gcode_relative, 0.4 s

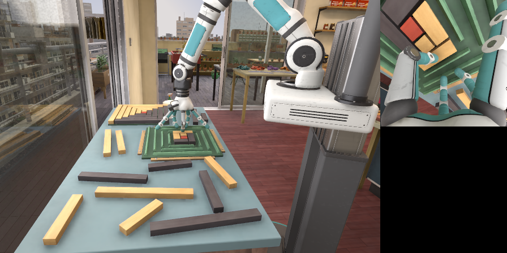R 509 -40 36, -1 2 -100, 43 -90 -2, 51, tips 0 -31 143, 113 -37 129, 20 28 146, -20 28 147, -113 -36 129. Base. Camera 181 906 424, 27 -89 -36, -95 -30 3

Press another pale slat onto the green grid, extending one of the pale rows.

G91 G1 X-0.9 Y-0.6 Z-5.5 A0.0 B-0.2 C0.0 S53.7
M100 (thumb) 0.0 -1.6 2.7
